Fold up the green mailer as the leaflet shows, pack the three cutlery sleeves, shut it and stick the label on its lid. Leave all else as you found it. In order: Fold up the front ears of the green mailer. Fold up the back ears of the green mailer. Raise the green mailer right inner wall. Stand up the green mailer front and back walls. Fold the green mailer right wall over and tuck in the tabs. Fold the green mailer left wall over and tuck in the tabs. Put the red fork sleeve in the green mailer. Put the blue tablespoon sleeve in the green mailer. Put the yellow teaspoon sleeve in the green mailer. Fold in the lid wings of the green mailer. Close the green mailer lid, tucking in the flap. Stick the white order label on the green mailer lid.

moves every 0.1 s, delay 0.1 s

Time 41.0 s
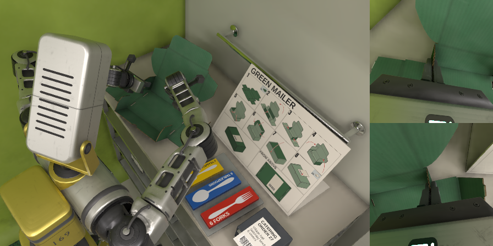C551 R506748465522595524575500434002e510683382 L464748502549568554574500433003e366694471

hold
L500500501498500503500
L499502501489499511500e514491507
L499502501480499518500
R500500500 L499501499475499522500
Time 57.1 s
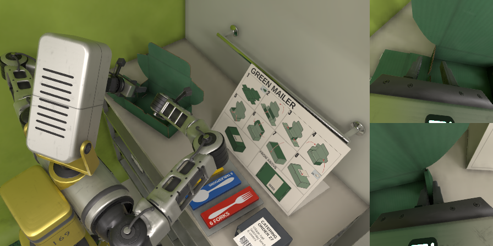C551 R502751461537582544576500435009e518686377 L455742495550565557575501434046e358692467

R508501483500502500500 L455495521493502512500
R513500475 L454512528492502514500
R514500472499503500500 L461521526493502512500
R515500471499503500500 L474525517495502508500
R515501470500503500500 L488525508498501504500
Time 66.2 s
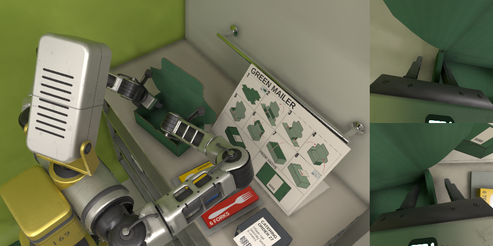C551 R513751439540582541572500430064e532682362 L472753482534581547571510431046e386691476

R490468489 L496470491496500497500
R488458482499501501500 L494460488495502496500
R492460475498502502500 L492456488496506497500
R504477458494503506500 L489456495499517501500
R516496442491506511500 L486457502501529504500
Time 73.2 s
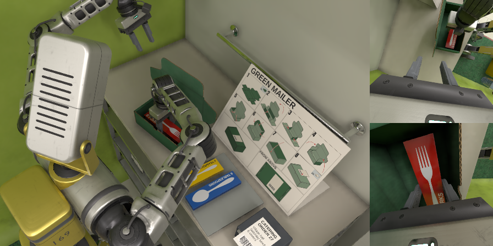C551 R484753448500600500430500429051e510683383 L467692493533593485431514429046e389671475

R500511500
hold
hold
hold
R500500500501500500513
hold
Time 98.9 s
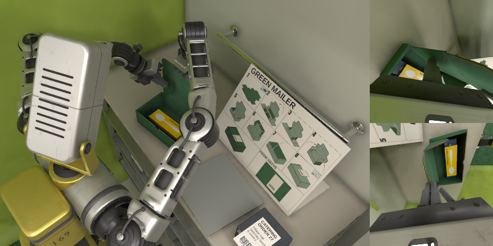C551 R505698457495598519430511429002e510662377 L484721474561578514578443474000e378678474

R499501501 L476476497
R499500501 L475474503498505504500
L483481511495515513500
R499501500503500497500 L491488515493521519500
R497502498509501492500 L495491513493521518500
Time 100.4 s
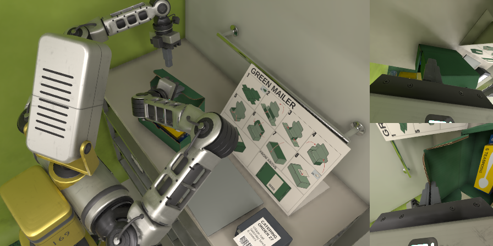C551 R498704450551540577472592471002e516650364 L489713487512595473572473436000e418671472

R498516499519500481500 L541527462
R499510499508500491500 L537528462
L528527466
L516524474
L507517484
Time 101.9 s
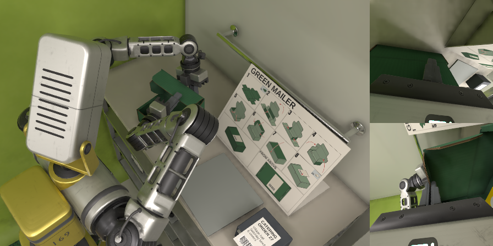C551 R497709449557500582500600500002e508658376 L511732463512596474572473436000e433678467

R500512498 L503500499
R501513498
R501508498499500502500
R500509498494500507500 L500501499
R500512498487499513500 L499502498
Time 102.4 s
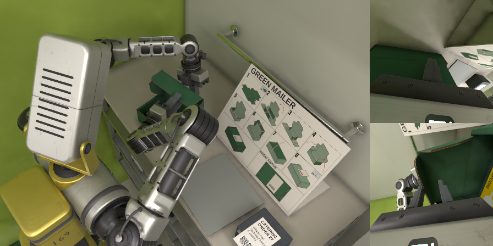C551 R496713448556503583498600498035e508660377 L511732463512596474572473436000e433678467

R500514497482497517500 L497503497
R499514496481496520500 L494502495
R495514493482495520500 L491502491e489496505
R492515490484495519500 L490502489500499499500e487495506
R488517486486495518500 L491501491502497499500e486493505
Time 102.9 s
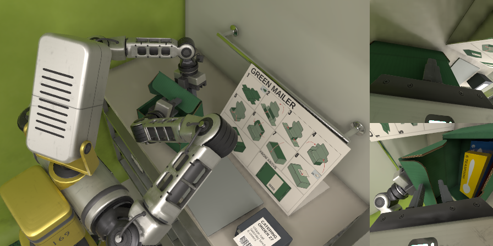C551 R494719446543543580469590468035e518656367 L508733460512596474572473436000e430678468

R486519484488496516500 L493501494503494498500
R485521484490496513500 L494501494503493497500
R484523484492497511500 L492503493503493497500
R486525486494498509500e505510501 L492504493503493498500
R489526489494499507500 L492506493502493498500
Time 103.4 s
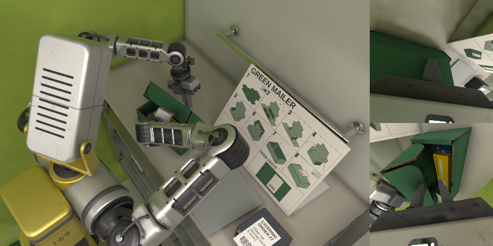C551 R486730438524565572452573451034e524659361 L505733456520596481578473443000e422675471

R493525493495500504500 L493507494502494498500
R495522495497501502500 L493506494501496499500
R496518496 L494505495500498500500
R496513496500500501500 L496505495
R496507496 L496506496
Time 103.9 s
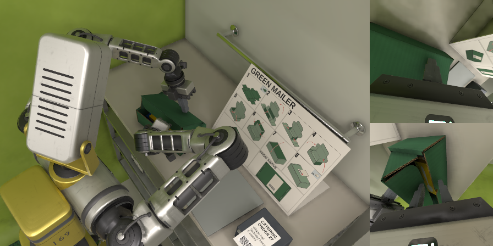C551 R482741434520570569448567447034e525665364 L502736454525596486581471449000e417674473

R496502496 L496506495
R495498495 L495508495
R495495493 L495510495
R496491488e498490497 L494512495
R499488481 L494514494
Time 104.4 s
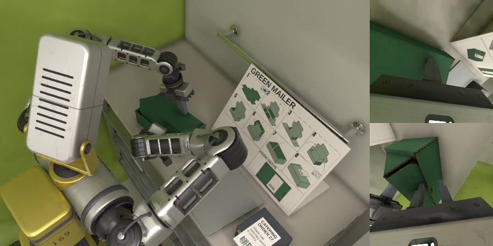C551 R479741430519570569448567447033e525666365 L501737453526596486581471449000e416674473

R509486475 L496512496
R521485472 L496507497
R533485472e522486451 L494501494
R538487473e520487444 L489495490
R526492483e513493461 L482494483
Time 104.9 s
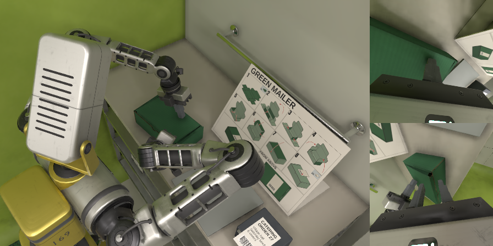C551 R489733416520569569448567447034e532659350 L498739450525596485581471449000e415675473

R509497494e504499486 L477496477
L481503481
L489508488
L496508494
L498508498
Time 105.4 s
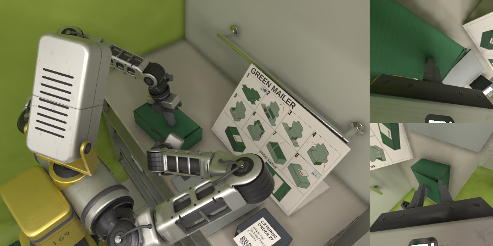C551 R494732413520570569448567447034e535658340 L489739442525596486581471449000e409673474

hold
L499501500e501497499
L499490501
L498478504
L493473519
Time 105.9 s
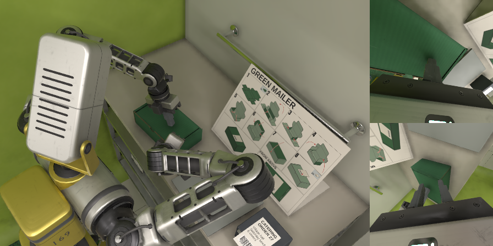C551 R494732413520570569448567447034e535658340 L489738442524596486581472449000e409672474

L487475535
L483478543
L483479542e475497500
L487484533
L491490522
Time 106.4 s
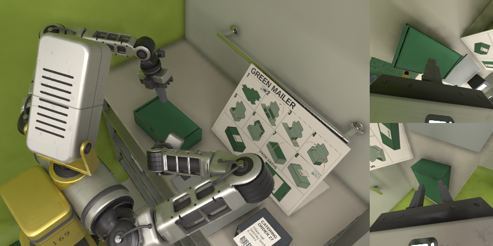C551 R494732413520570569448567447034e535658340 L482725460525596485581471449000e397671475

L496495511
hold
hold
hold
hold
hold
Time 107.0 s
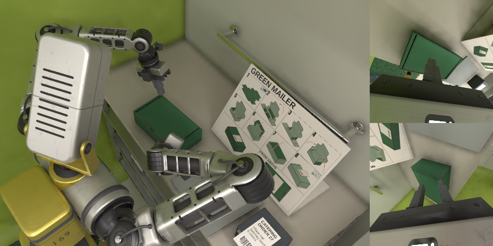C551 R494732413520570569448567447034e535658340 L480723464524596485581472449000e395671475

hold
L500500499
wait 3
B496500499
B485500495
B470500491
B456501487
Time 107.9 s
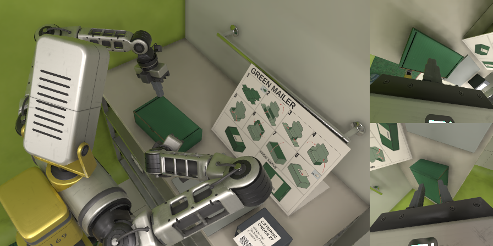C551 R491732410520570569447567448034e533658338 L479723461524596485581472448000e394671473

B447501484
B443501483
B444500484
B450500485
B460501488
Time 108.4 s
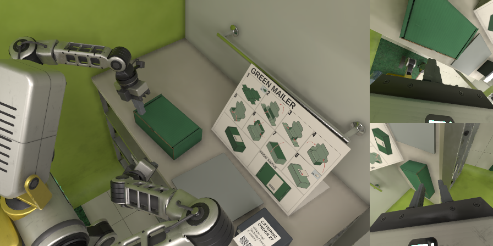C551 R473732388524570568444567451034e511658315 L463723439523596484578472444000e380671457

B475501492
R501501501
hold
hold
hold
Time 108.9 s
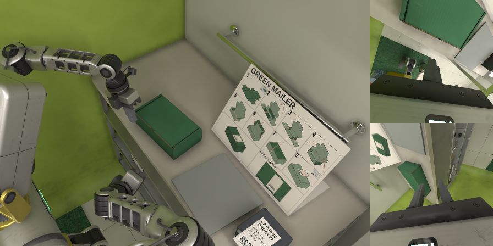C551 R467732381525570567443567452034e501658305 L458723433523596483577472442000e373671451

hold
hold
R517499492500502499494 L504501515501499499500
R536497482500504497500 L508502530501497499500
R553496475500505496500e510512438 L511504540501496499500
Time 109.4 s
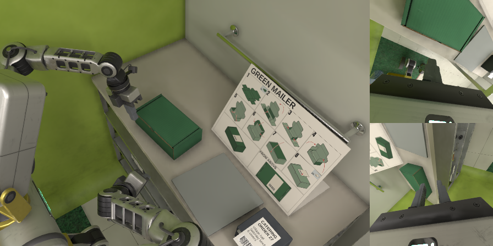C551 R474731377529569566443568454028e503658297 L459724439524596485577471444000e374672451

R562495471500506495500e509529425 L512504545502496499500
R566495468500507494500e503538421 L512504547503495498500
R567496467500507494500e493538428 L512504547503495498500
R567496467500507494500e485529439 L512504548503495498500
R565497465500507495500e481527447 L512504548502495498500
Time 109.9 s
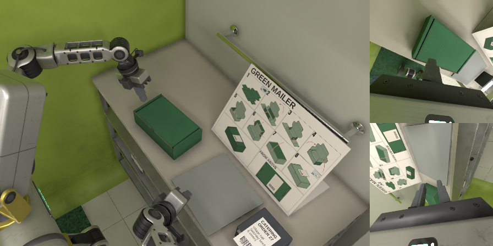C551 R505729363541566563445573460028e504672265 L465726461527596490581471449000e379674451

R558501461500506495500e477526451 L512504546502495498500
R549507456500504496500 L511503543503496498500
R536512454500502498500 L509503535502497499500
R526515453500501499500 L507501525502497499500
R519517457 L504501512
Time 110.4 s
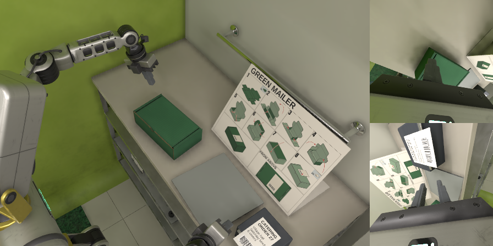C551 R530732340550563560446576464028e490686239 L471727483530595494584470454000e391677449

R514514465 L502500504
R508507480
R503502493
hold
hold
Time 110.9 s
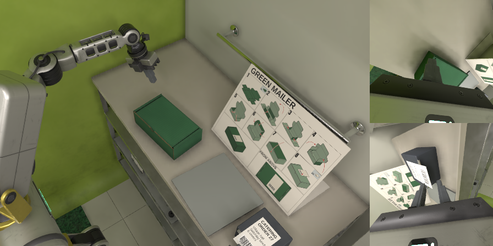C551 R536737328550563560447577464028e479694229 L472727485531595496584471454000e394678449

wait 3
R500500501 L500500501
hold
hold
L500500500
hold
R501501501
R508503503
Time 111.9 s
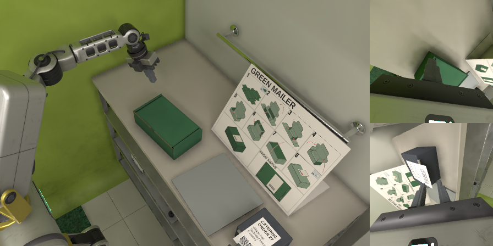C551 R536737328550563559447577464028e479694230 L471727485531595496584471454000e394678448

R515506506500501500500
R517504508
R516500509
R512495507
R507493505
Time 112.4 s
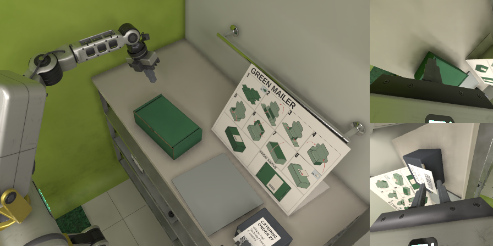C551 R542738331551563559446577464028e485690234 L472727485531595496584471454000e394678448

R504493503
hold
hold
hold
R503500502500500499471
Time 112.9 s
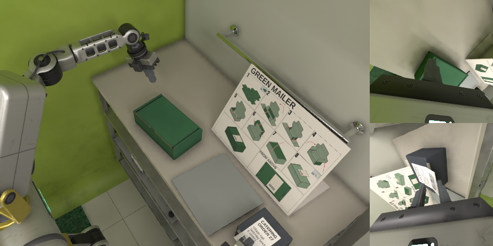C551 R543736332550564559446576464029e486690235 L471727485531595496584471454000e394678448

hold
hold
hold
R501502500
R501498500
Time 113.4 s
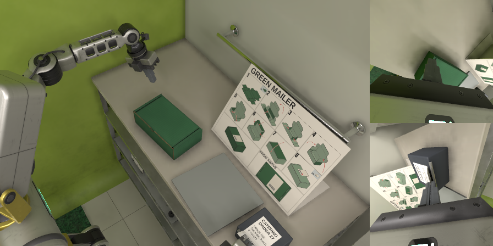C551 R544735333551563559447577464000e487689235 L471727485531595496584470454000e394678449

R502490501
R504482502
R507475504
R511476507
R514472510
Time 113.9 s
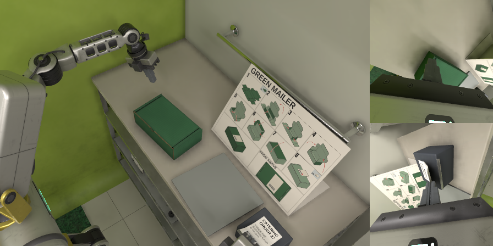C551 R546729333551563559447576464000e487688236 L471727485531595496584471454000e394678448

R517469512
R510469520
R493472531
R477481543500499500500
R467493553500498500500e520478535
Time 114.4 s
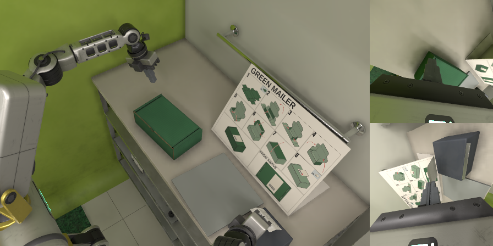C551 R550714343550563559447576464000e494682244 L472727485531595496584471454000e394678448

R464502560500497500500e521476543
R463503562
R463504561500498500500
R463503561501498500500
R463503561501498500500e508488564
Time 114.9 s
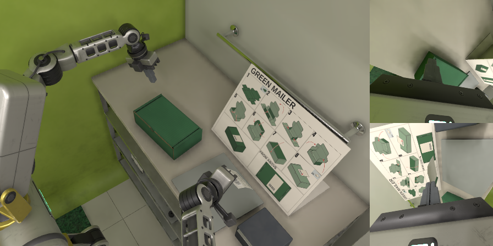C551 R531713374548563560448576461000e505671269 L471727485531595496584471454000e394678449

R463503562500498500500e502488566
R463503562500497500500e497494566
R463503561e491498566
R463503561501498500500e485500565
R463503562500497500500e479501563
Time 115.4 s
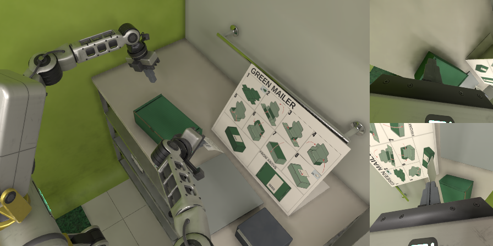C551 R512715407546563562449576460000e505667304 L472727485531595496584471454000e394678449

R463503561500497500500
R464503560501497500500
R468502553
R474502543500498500500
R483501528
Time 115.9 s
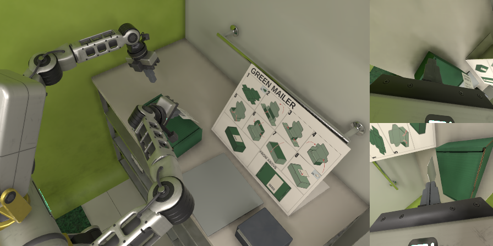C551 R493716439543563564451576458000e491670336 L471727485531595496584471454000e394678449

hold
R500499502
hold
hold
hold
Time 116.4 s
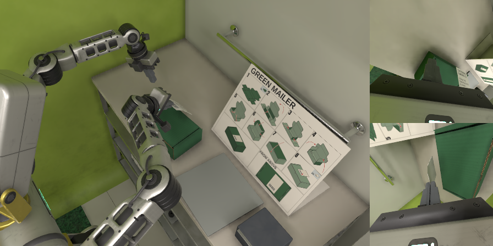C551 R489717446542563565451576457000e486672342 L471727485531595496584471454000e394678449

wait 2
R499506500
R498512499
R494513496
R492510492
R491509491
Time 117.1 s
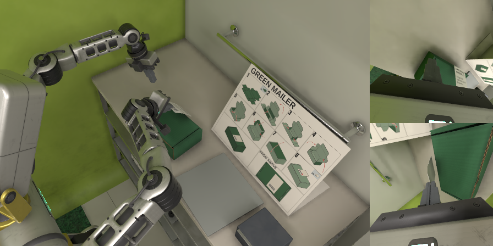C551 R487720445542563565451576457000e486673342 L472727485531595496584471454000e394678449

R492511492
R492514492
R491516492
R491519493
R493521494
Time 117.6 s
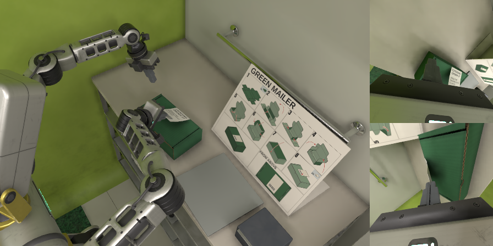C551 R483727441542563565451576457000e488675341 L471727485531595496584471454000e394678449

R496520496
R497517498e499505502
R499511499
R500506500
hold
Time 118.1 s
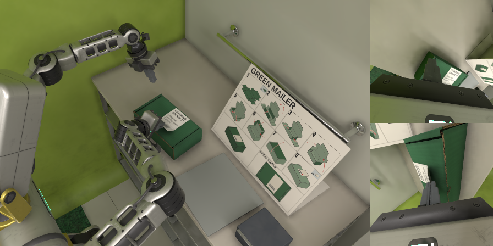C551 R480736439543563565451576458000e488679342 L472727485531595496584471454000e394678449

hold
R500501500500500500516
hold
hold
hold
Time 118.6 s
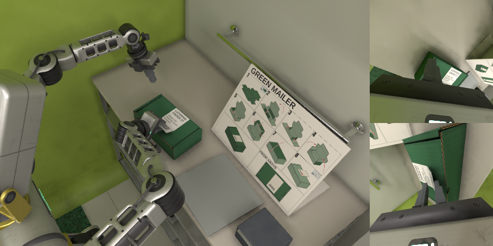C551 R480737439543563565452577458016e488679342 L471727485531595496584471454000e394678449

R499499499
R492495492
R487489482 L502500498
R501485471 L512503486
R520483463 L523507472
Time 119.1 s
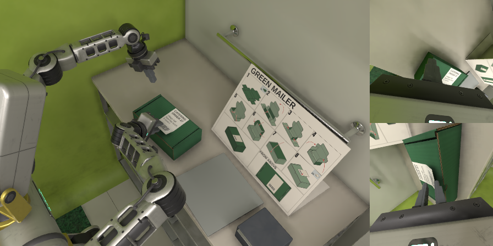C551 R477735435543563565452577457016e489677341 L472727485531595496584471454000e394678449

R533482457 L531510462e514499495
R536482455 L535511458e519497491
R536483456 L536511457
R534484460e517487449 L535511458
R526488469e510489460 L532512462
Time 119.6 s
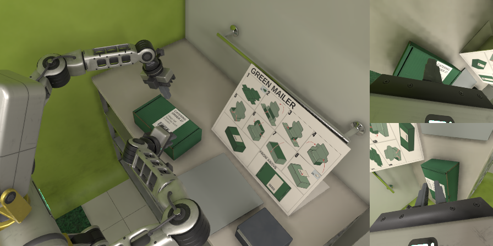C551 R494724411543563565452577458016e504668312 L489733464531595496584471454000e405678444

R517492479 L526514467
R509497489 L515515481
L504513493
L499505499
L497496499
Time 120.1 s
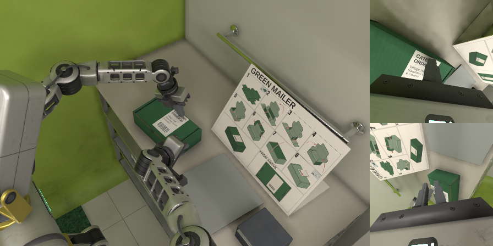C551 R500721403542563565452577458016e505667304 L498739452531595496584471454000e411680440

L488491490
L479492481
L481501484e480489509
L490511492e492497504
R500500500 L497511498e498504502
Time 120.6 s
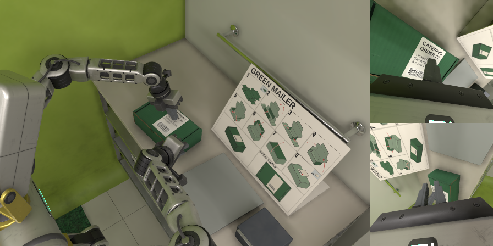C551 R500721403543563565452577458016e505667304 L491738446531595496584471454000e403676444

L498505499e499502501
L493494494
L486490488
L484494486
L485504486
